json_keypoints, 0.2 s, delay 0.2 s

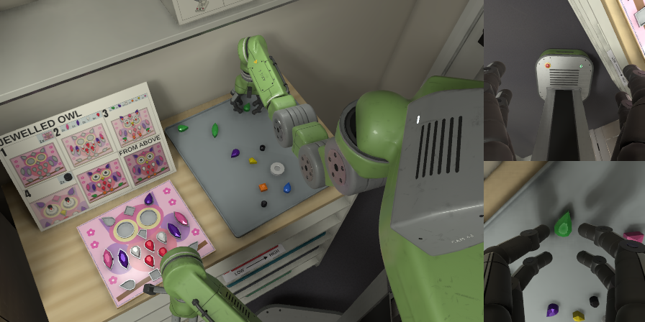R 319 -699 37, 0 0 -100, -100 -6 0, 31, tips 18 -23 147, 18 23 147, -18 23 146, -18 -23 146. L 389 6 135, 0 0 -100, 0 -100 0, 126, tips 18 74 147, 18 -74 147, -18 -74 147, -18 74 147. Base. Camera 291 284 1224, 2 -54 -84, -99 -11 5
{"right": {"points": [318.4, -699.6, 157.1, 343.9, -697.5, 37.2, 293.2, -700.6, 37.1], "thumb": [18.0, -23.4, 146.8], "index": [18.4, 23.5, 147.1], "middle": [-18.4, 23.0, 146.4], "ring": [-18.4, -23.3, 146.4]}, "left": {"points": [388.9, 5.8, 255.2, 388.6, -67.1, 135.1, 388.6, 79.0, 135.3], "thumb": [18.4, 74.0, 146.6], "index": [18.4, -74.1, 146.5], "middle": [-18.4, -74.1, 146.5], "ring": [-18.4, 74.1, 146.5]}, "base": [0.0, 0.0, 0.000]}

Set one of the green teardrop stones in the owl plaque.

{"right": {"points": [319.8, -698.4, 147.9, 345.4, -696.6, 28.0, 294.4, -699.4, 27.9], "thumb": [18.0, -23.2, 146.8], "index": [18.4, 24.2, 147.1], "middle": [-18.4, 23.1, 146.5], "ring": [-18.4, -23.4, 146.3]}, "left": {"points": [388.8, 5.6, 255.2, 388.6, -67.4, 135.2, 388.5, 78.7, 135.3]}, "base": [0.0, 0.1, 0.000]}
